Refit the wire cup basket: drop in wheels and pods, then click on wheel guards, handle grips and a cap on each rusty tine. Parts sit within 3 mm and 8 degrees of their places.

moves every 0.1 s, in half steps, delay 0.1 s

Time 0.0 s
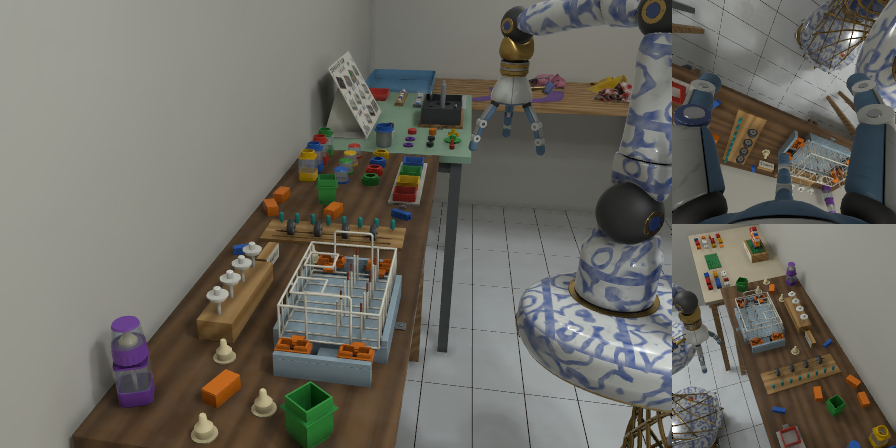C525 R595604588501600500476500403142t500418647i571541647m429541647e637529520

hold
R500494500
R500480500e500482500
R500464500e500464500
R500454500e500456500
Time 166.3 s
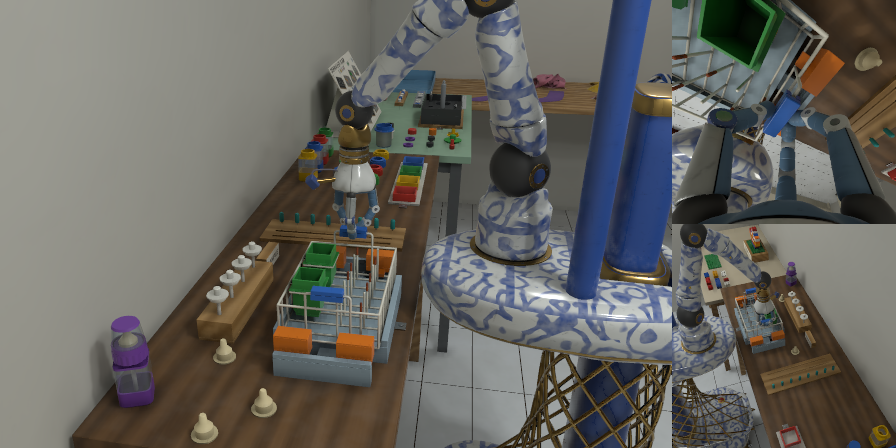C525 R509638548500600498517502599015t500479646i506511643m493511642e563520527

Rt500499499i501501499m499501499
Rt500491500i513504502m489504502
Rt500490501i515505504m487504504
Rt500493501i515503503m487503504
Rt500499501i509501502m491501503
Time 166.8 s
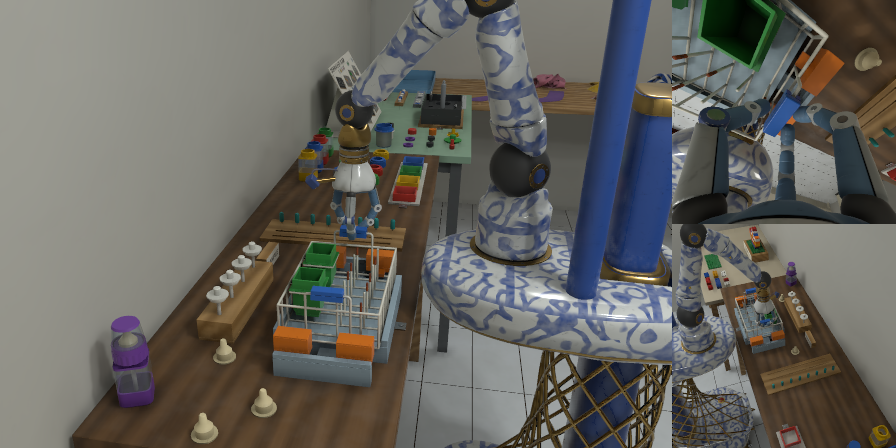C525 R509638548500600498517502599031t500472646i516514644m484514644e563520527

Ri505500501
Ri503500501m497500501
hold
hold
R502482503t500502500i499499500m501499500
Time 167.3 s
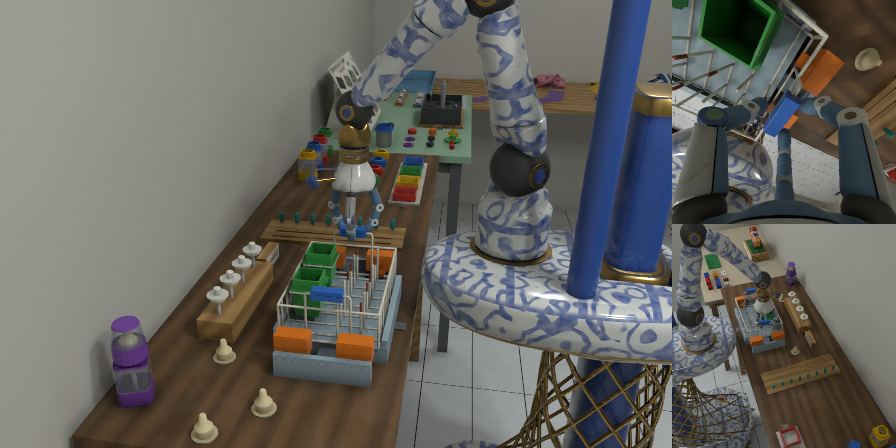C525 R509638547500600498517502599043t500471647i525515647m475515647e563520527

R503462510t500511496i487492495m513492495
R507446524t500503500i498499500m502499500
R511442540502500499500t500509497i490494496m510494496
R522462568506500499500t500497502i504502502m496502502
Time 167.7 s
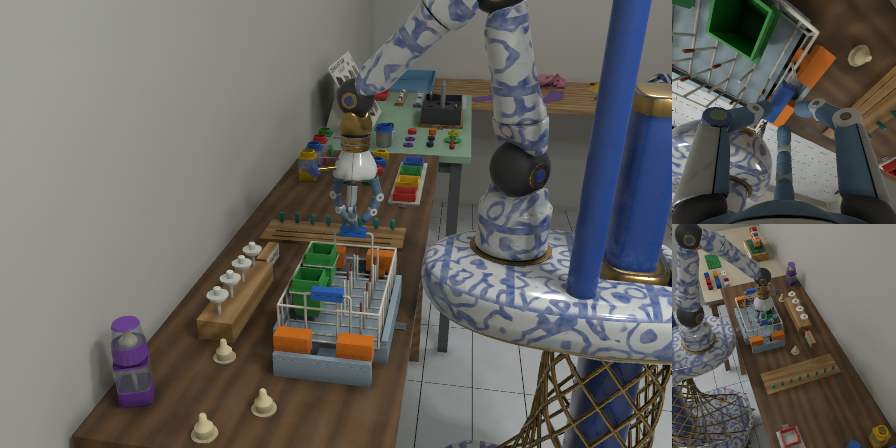C525 R510629551500600498517502599029t500477646i519511645m481511645e572517532

R536486595512500498500m496502502
R540512606514500497500
R541530608514502497500
R541538608515502498500t500499500e450510494
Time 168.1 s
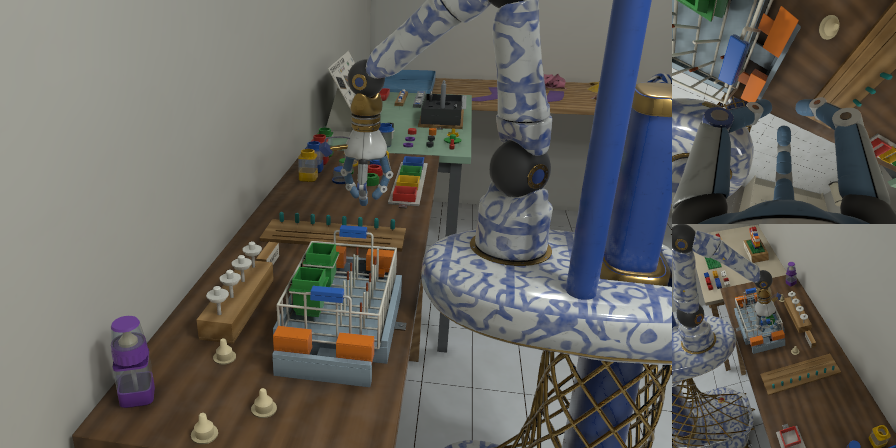C525 R516627568501600504517496599034t500475647i522512646m479512646e574517535

R542538610517500497500e441514497
R542538610517500497500
R542540610515502498500
R541546608515502498500
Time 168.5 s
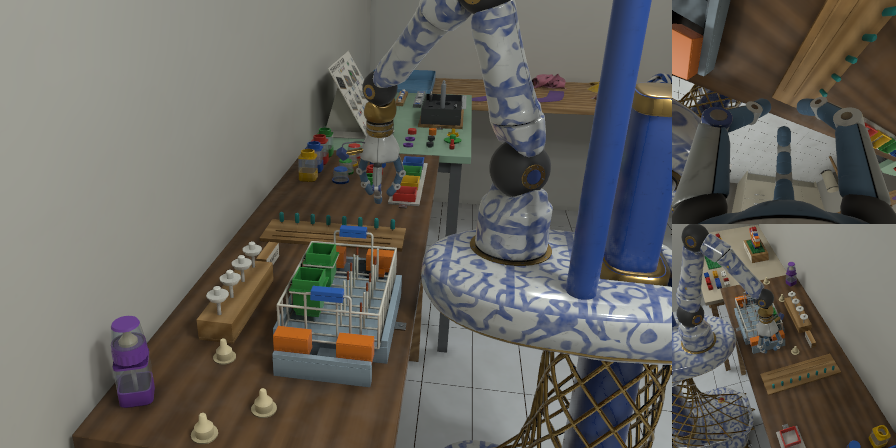C525 R526635592503599514517486597035t500474647i522513646m478513647e562520535

R539554600515500498500
R530564577512500498500
R521570553509500500500
R511564528506500499500
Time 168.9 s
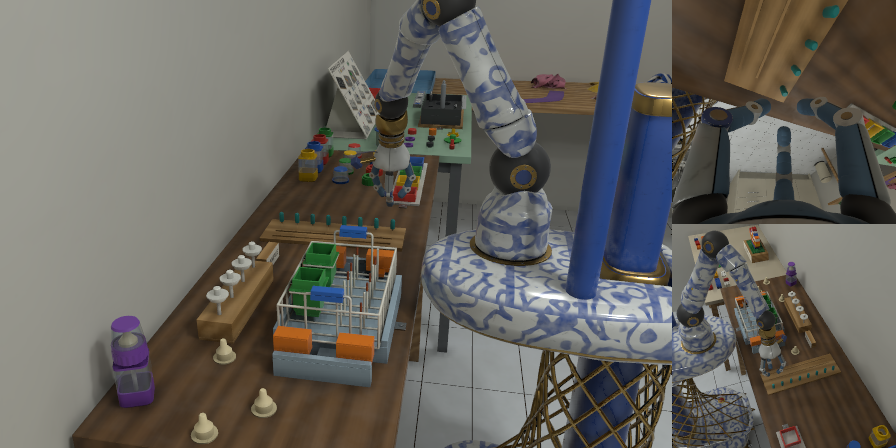C525 R534648614505597523518476596035t500474647i522513646m478513647e546528549

R505548509
R502526499
R502508499501500502500
hold
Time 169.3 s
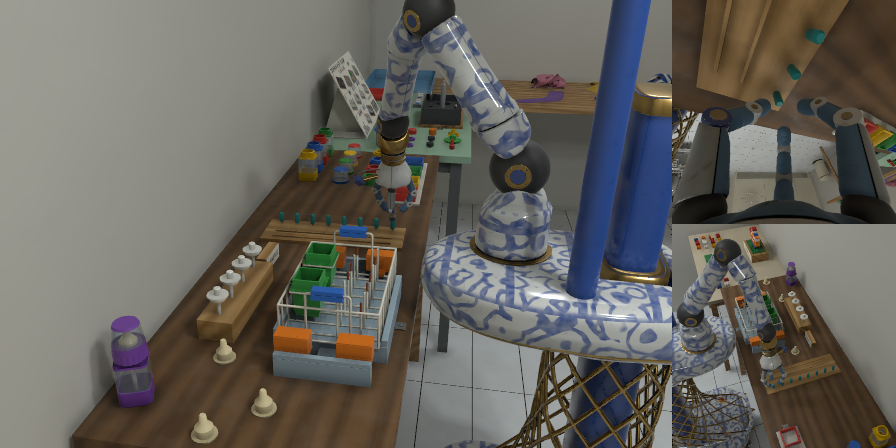C525 R535657616506597525518474595035t500474647i522513646m478513647e543531553

hold
hold
R501514502t500505500i496498500m505497500
R499528503
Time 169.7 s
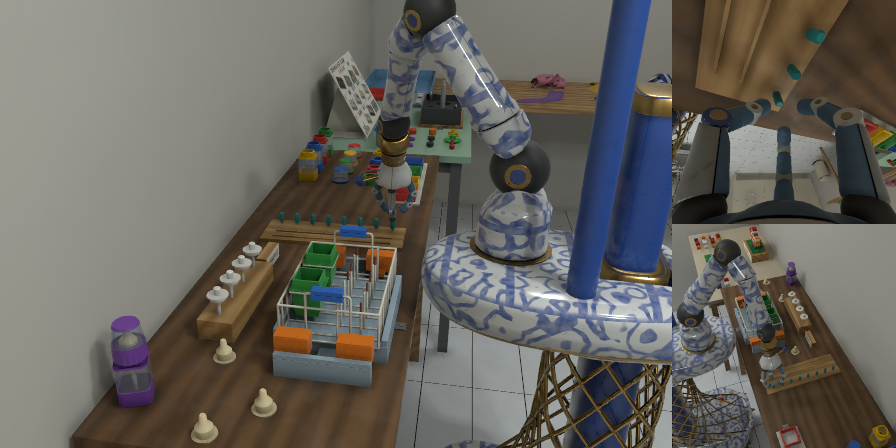C525 R535657616505597525518474595035t500474647i522513646m478513647e543532554

R499532503500502500500t500505500i496498500m505497500
R501528502t500505500i496498500m505497500
R501516502t500505500i496498500m505497500
Rt500505500i496497500m505497500
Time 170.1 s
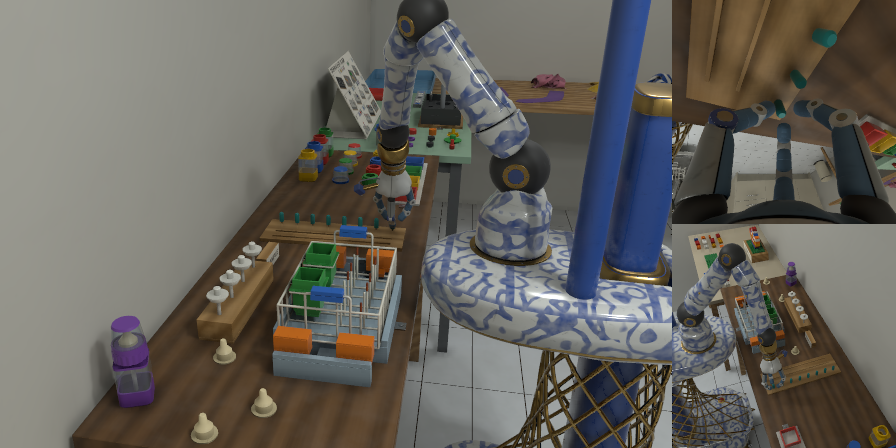C525 R535663617505597525519474595024t500480647i518511647m484509647e540534557

Ri496497500m505497500
Rt500500499i496497500m505497500
Rt500499500i496498500m505497500
Rt500499500i495498500m505497500
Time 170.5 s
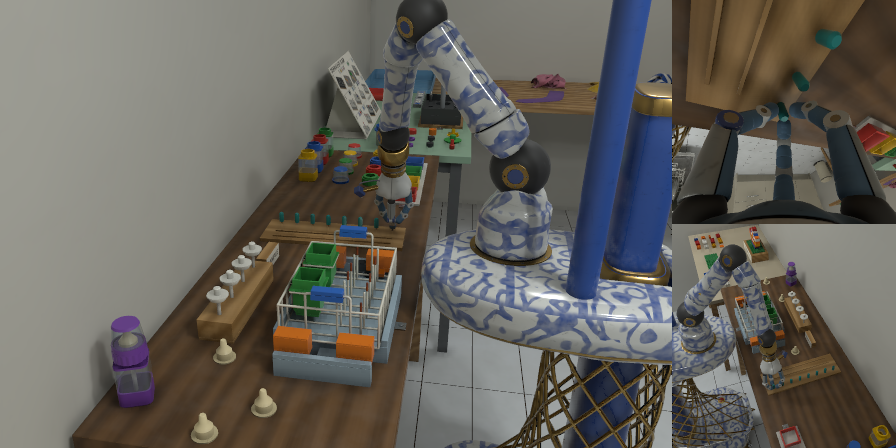C525 R535664617505597525519474595012t500484647i513507647m490506647e540535558

Ri495498500m506497499
Rt500501500i499499500m502499499
Rt500505498i496497497m506497496
Ri495497496
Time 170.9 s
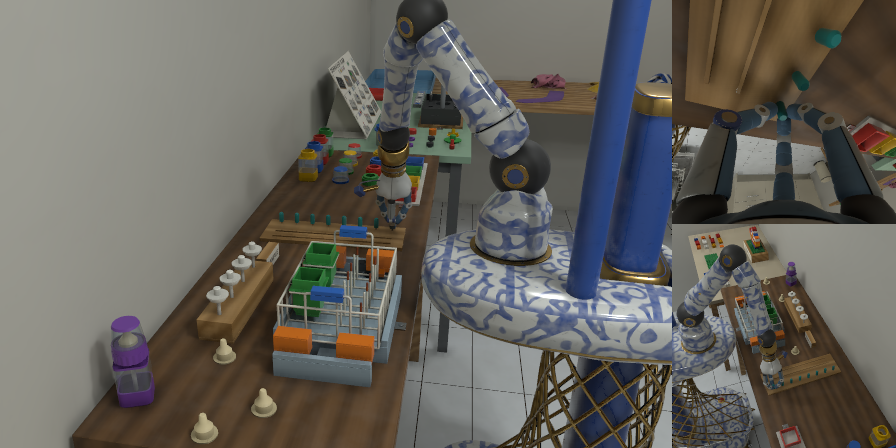C525 R536664617505597525519474595009t500483647i510506647m493504647e540535558

Rt500506498i494497497m506496497
Rt500505498
R500496500
R500478500i495496497
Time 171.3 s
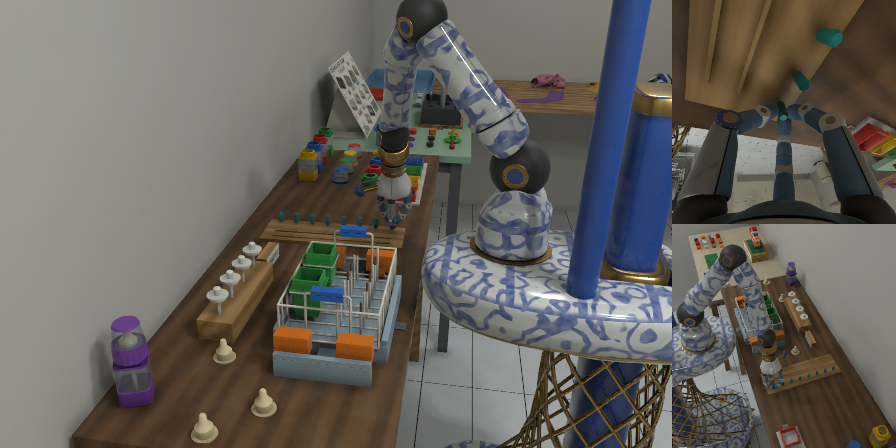C525 R535664617505597525519474595007t500484647i510506647m494504647e540534558

R499456498
R498432492
R494416481t500505498i494496497
R485414449502500499500
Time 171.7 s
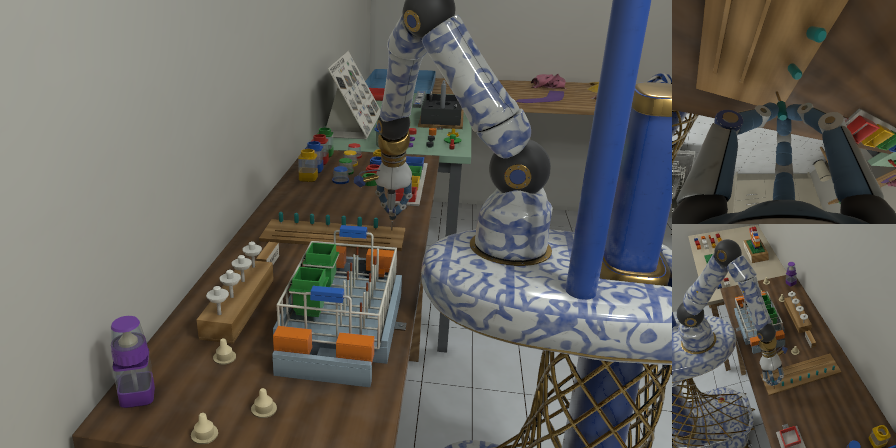C525 R535652616505597525519474595007t500484647i510506647m494503647e546528547

R475424420503500498500
R470440399503500498500
R468452392503500498500
R468460387503500498500
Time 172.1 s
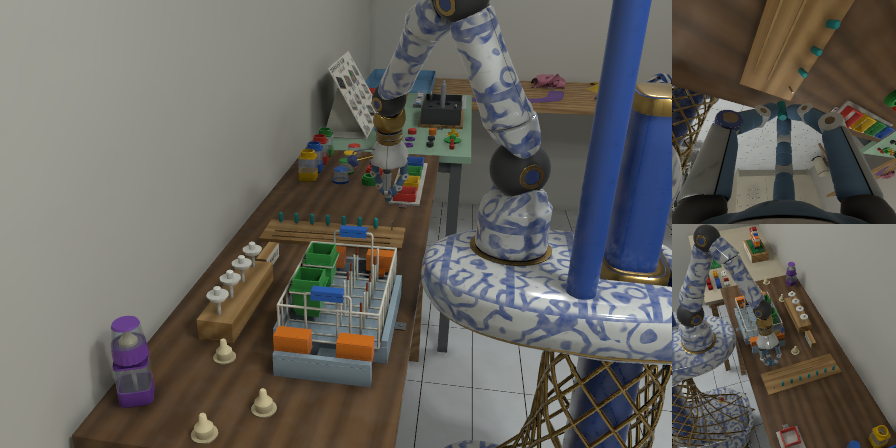C525 R530638601505596527518472594007t500484647i509506647m494503647e556522532

R469462389503502498500
R467462390503502498500
R468462392503500498500
R469462389503500498500
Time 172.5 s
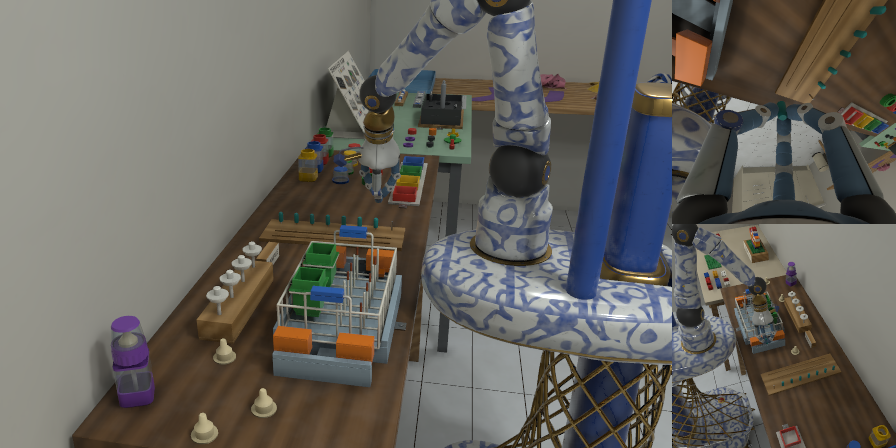C525 R523629577506595530519469593006t500484647i509506647m494503647e570518521

R468462387503500498500e528510436
R465460386503500498500e524514441
R464462385503500498500e517516444
R467492394503500498500
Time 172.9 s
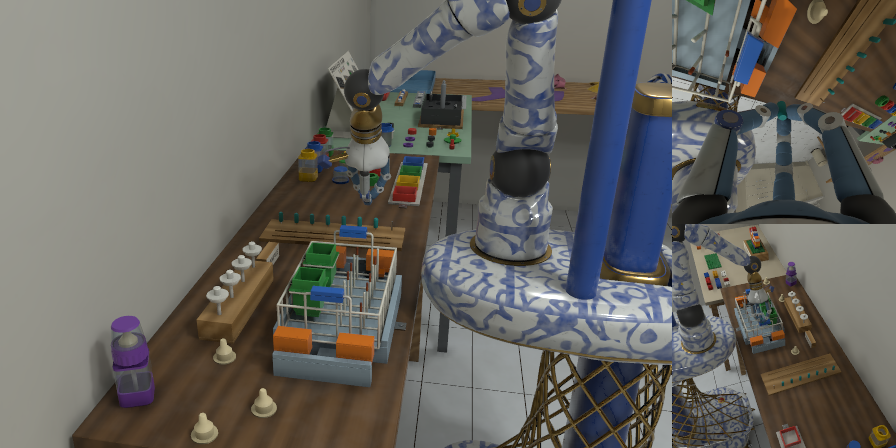C525 R516621553506594534518465592006t500484647i509506647m494503647e577520507

R471530408503500498500
R482562448
R495580491
R501572513
